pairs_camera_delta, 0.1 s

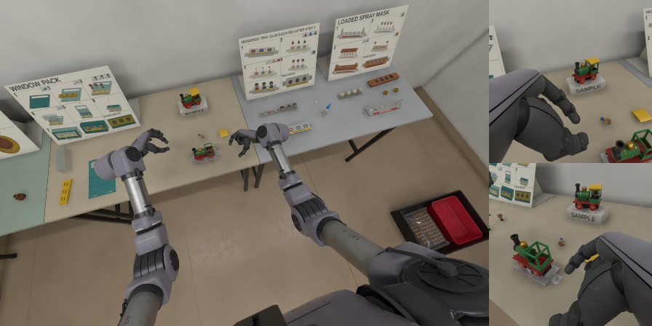R -37 -66 854, -49 64 59, -53 -76 38, 37, tips 15 11 125, 24 83 126, 5 43 74, -11 40 66, -27 38 60. L -321 -70 756, 48 12 87, 33 90 -30, 37, tips 21 -32 124, 22 -61 125, 5 -106 125, -16 -106 122, -40 -102 103. Base. Camera 882, 0 -36 -93

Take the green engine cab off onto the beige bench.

R: position x=-46 y=-12 z=+11 rotation rx=-3.2 ry=-0.9 rz=+13.7 grip=+1 thumb thumb_x=+0 thumb_y=+0 thumb_z=+0 index index_x=+0 index_y=+1 index_z=+0 middle middle_x=+0 middle_y=+0 middle_z=+0 ring ring_x=+0 ring_y=+0 ring_z=+0 little little_x=+0 little_y=+0 little_z=+0 | L: position x=+41 y=-5 z=+30 rotation rx=+1.5 ry=+3.7 rz=-1.5 grip=-1 thumb thumb_x=+0 thumb_y=+0 thumb_z=+0 index index_x=+0 index_y=+0 index_z=+0 | base forward=+0 left=+0 turn_left=+0.0
